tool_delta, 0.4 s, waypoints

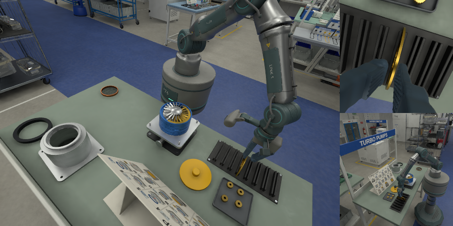R 385 557 356, 0 100 0, -81 0 58, 14. Base. Camera 647, 7 69 72, 100 -10 0

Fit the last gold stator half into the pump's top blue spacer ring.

R500500528499500500500 B501500500
